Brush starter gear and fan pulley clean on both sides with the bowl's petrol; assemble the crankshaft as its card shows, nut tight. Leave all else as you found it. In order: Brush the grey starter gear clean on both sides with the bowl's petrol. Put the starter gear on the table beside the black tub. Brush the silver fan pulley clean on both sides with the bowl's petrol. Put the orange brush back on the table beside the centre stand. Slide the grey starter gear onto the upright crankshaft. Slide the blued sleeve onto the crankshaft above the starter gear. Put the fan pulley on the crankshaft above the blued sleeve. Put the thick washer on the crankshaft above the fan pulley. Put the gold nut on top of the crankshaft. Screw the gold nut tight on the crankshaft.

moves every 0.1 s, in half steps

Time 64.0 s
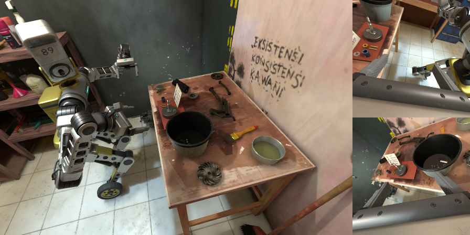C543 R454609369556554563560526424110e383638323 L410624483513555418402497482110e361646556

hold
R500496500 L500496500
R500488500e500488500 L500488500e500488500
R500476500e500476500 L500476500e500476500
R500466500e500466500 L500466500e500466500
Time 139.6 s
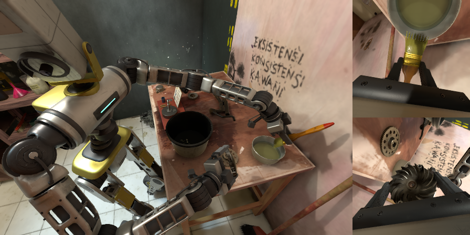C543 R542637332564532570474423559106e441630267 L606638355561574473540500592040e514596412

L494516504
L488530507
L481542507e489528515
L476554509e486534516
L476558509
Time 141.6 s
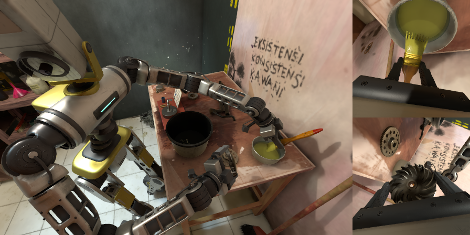C543 R542637332564532570474423559106e441630267 L602645355559576472540502592040e512600415

L456454457486496531500
L430462443478494543500
L407470434473492554500
L395476431470490559500
L393482430471490557500e495518482
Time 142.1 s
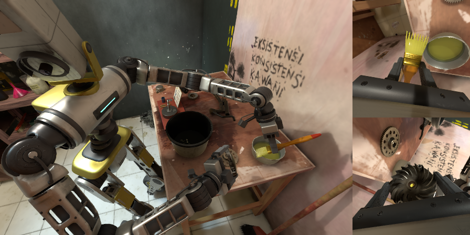C543 R542637332564532570474423559106e441630267 L582635340527586458526536590040e514597411

L402494441475492548500
L416500454482494538500
L438504471489496524500
L461506484495498511500
L480504495
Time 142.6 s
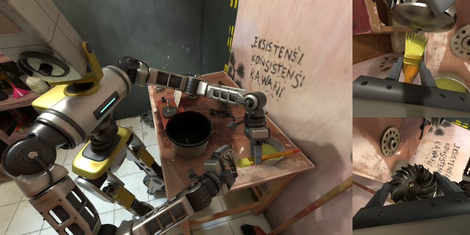C543 R542637332564532570474423559106e441630267 L562634329505584446508553584040e512602411

L489502499
L496502500
R500500500 L498502499499500502500
hold
hold
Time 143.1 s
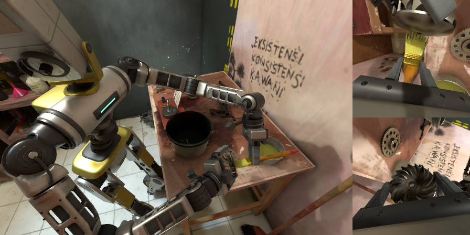C543 R542637332564532570474423559106e441630267 L561635329504584446508554584040e512603411

hold
L495498496
L493484472
L492472456
L495494491
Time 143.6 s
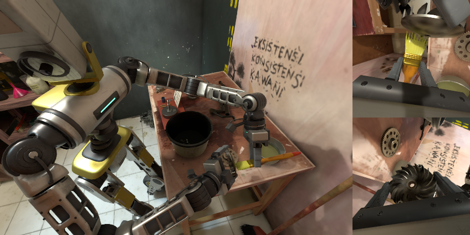C543 R542637332564532570475423559106e441630267 L561632324505584446508553584040e512601408

L501526540
L505544564
L503534550
L498500499
L493468453
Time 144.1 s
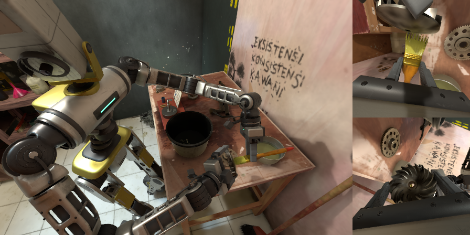C543 R542637333564532570474423559106e441630267 L561637333504584446507554584040e511604415

L490460436
L493472455500500500500
L497504505
L502534552
L503542563
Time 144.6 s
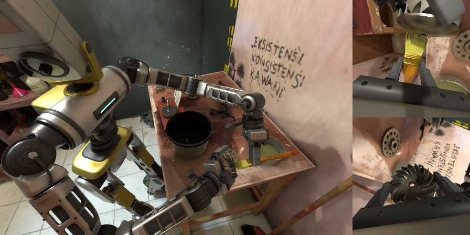C543 R542638333564532570474423558106e441630267 L561635329505584446508554584040e512603412

L502524538
L496490480
L493462439
L491460438
L494482471
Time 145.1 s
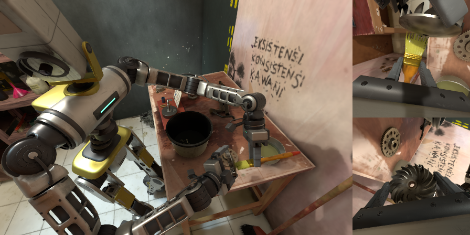C543 R542637332564532570474423559106e441630267 L561632325505584446508553584040e513601409

L501516522e492516516
L502540561
L503536554
L500512520
L496480467
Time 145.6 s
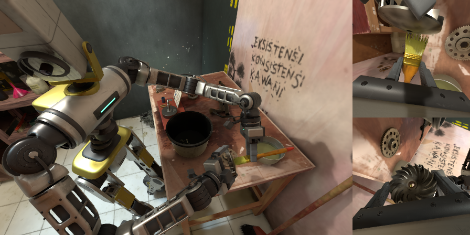C543 R542637333563532570474423559106e441630267 L561638333505584445507554584040e510605415

L492458432
L492466446
L495492487
L500524538
L504544568
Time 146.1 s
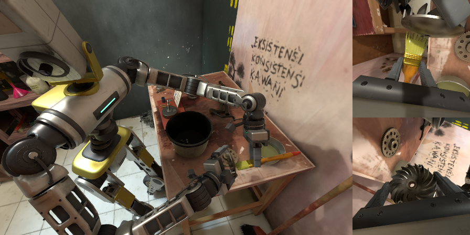C543 R542638333563532570474423558106e441630267 L561634328505584446508554584040e512603411

R503496499
L498500499
L494470451
L491456430
L493474459
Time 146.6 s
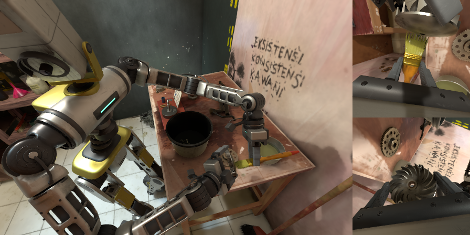C543 R542637332564532570475423559106e441630266 L561633326505584446508554584040e512602409

L497504505
L503532550
L504544566
L501522531
L496488480
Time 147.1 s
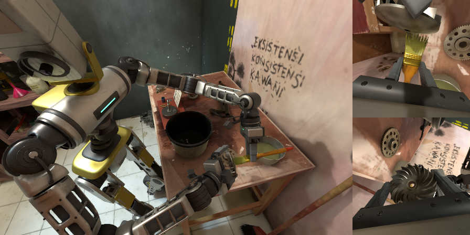C543 R542637333564532570474423559106e441630267 L561638334505584446507554584040e511604416

L492462441e510486450
L492456432
L493482472
L500514524
L503538559
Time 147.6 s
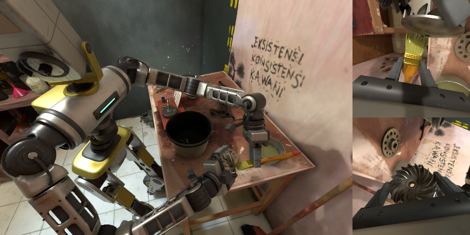C543 R542638332564532570474423558106e441630267 L561634327505584446508554584040e512603410

L503538559
L500510515
L495480469
L494476460
hold
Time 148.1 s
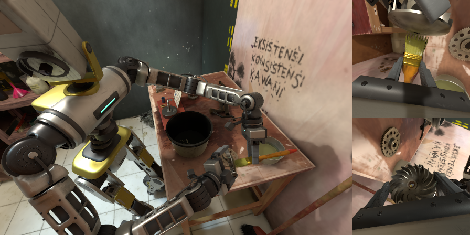C543 R542637332564532570475423559106e441630266 L561635330505584446508553584040e511603412

hold
hold
L504496497
L512494499
L530492503502500496500
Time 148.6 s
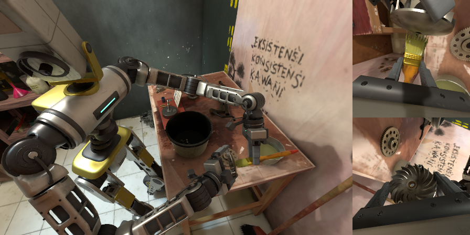C543 R542637332564532570474423559106e441630267 L562635329504584446508554584040e512603411

L546490510504502491500
L565492526510504478500
L580496542515504467500
L591502556521506455500
L597510565525508446500
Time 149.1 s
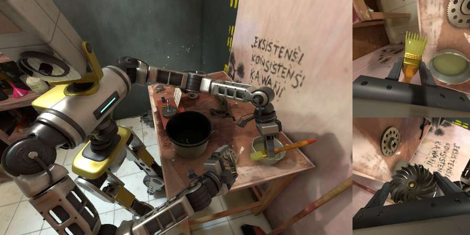C543 R542637332564532570474423559106e441630267 L580634338522587455522540589040e514596409

L598522570529510443500
L591530569528508445500
L570540559524506454500
L547552546519504465500
L520560533513504477500
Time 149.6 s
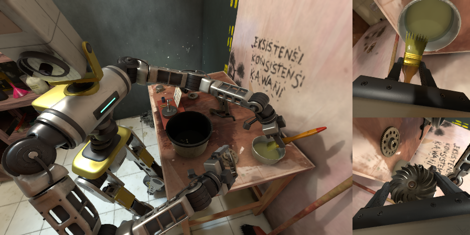C543 R542637332564532570474423559106e441630267 L601643354557577472539505592040e513599414

L499562522506502487500e485536513
L488554512e486532511
L486542507e489524508
L489526504
L495514502
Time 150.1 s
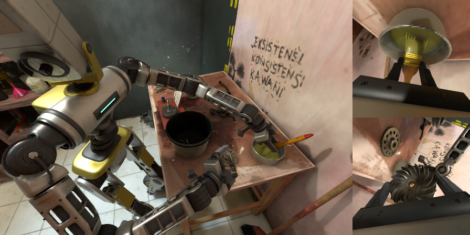C543 R542637332564532570474423559106e441630267 L600656358561575473540500592040e510606417

L497506501
hold
hold
hold
L503492499
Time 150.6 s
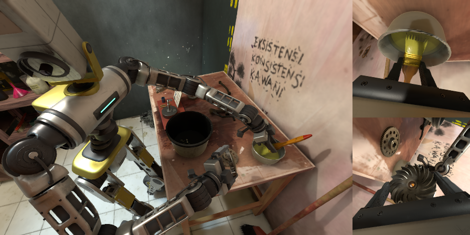C543 R542637332564532570474423559106e441630267 L599657358561575473540500592040e510606417

L505484498
L509470495
L514458493
L512446488499500502500
L504442482497498507500
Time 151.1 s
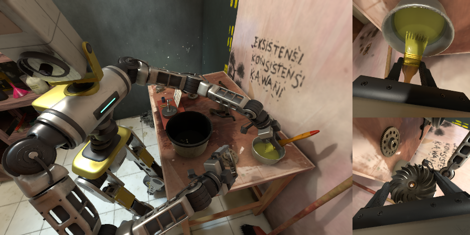C543 R542637332564532570474423559106e441630267 L602648356561575473540501592040e512602416

L483444470492498518500
L456452457486496531500
L427462444477494544500
L405470434471492553500
L394478429469492556500
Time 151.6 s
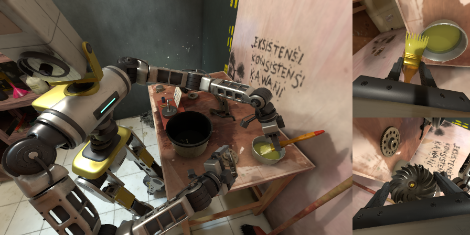C543 R542637332564532570474423559106e441630267 L588636344536585462531527591040e514597412

L392484429471492557500
L400492440477492549500
L416500454482494538500e489530495
L437506470487496523500
L458506485494498513500
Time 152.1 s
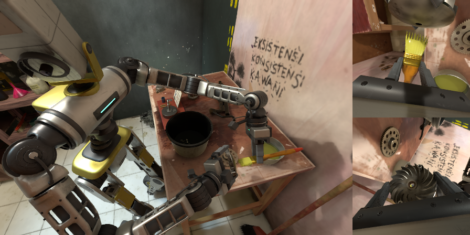C543 R542637332564532570474423558106e441630267 L564634330506584447510553584040e512602411

L478502494
L490502498
L496502500
hold
hold
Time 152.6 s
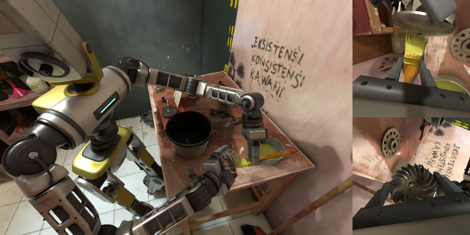C543 R542637333564532570474423559106e441630267 L561635329505584446508554584040e512603412

L498502499
L498498495
L495484473
L492474456
L495494487
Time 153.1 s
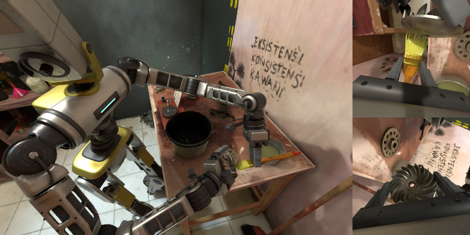C543 R542637332564532570475423559106e441630266 L560632325505584446508553584040e513601408

L500524533
L503542563
L503538559
L499510513
L495480464
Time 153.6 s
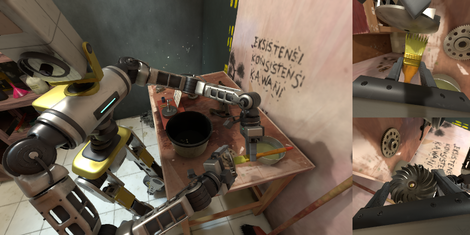C543 R542637333564532570475423559106e441630267 L561638334505584446508554584040e511605416

L490462436
L490464440
L496492485
L499524535
L503542563
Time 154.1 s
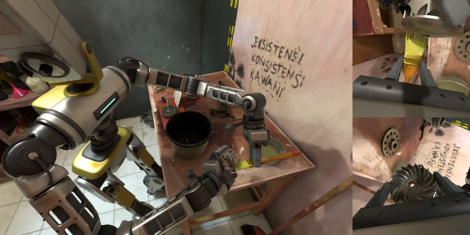C543 R542638333563532570475423558106e441630267 L561633327505584446508554584040e512602411

L504540557
L499510511
L493478464
L490460436
L490466440
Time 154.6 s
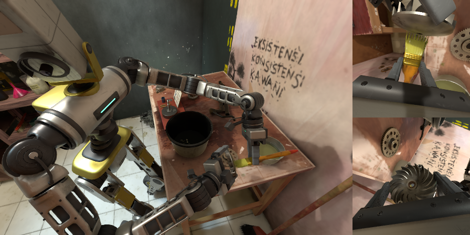C543 R542637332564532570475423559106e441630266 L561633327505584446508553584040e512602411

L495494487
L501524536e489522528
L503542563
L504540557
L499510511
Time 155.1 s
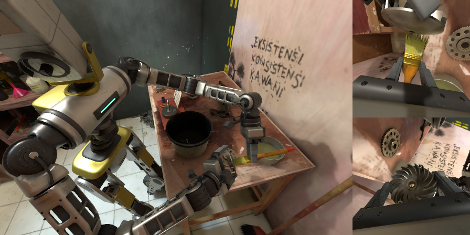C543 R542638333563532570475423559106e441630267 L561638334505584446508554584040e510605416

L495478464
L490460436
L490464440
L495494487
L501524536
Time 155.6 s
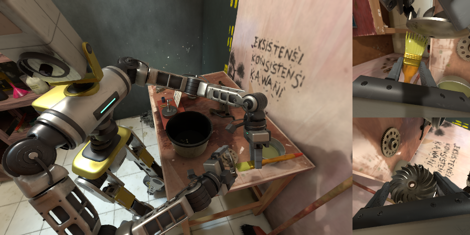C543 R542637332564532570475423558106e441630266 L560631324505584446509553584040e513601408

L503542563
L502538556
L499510511
L495480464
L490460436
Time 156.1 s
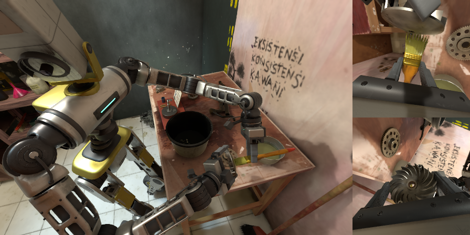C543 R542637332564532570475423559106e441630267 L561636331505584446508554584040e511603413

L490464440
L495494487
L499524535
L504542562
L504538557
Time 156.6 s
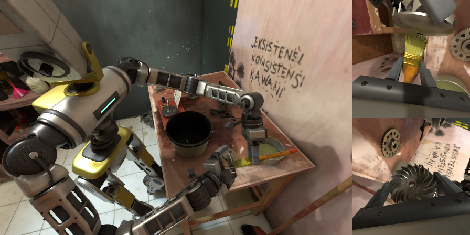C543 R542638333563532570475423559106e441630267 L561636331505584446508554584040e511603414

L499510511
L494482466
L493478464
L494490484e500500487
Le496508494
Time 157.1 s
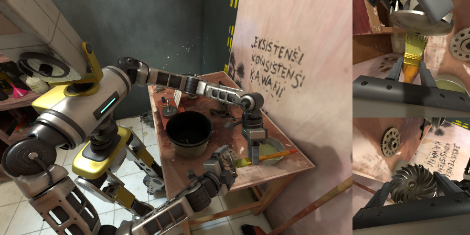C543 R542637332564532570474423559106e441630266 L561635329505584446508553584040e512603412

hold
hold
L504498497
L513496500
L534492507501500494500
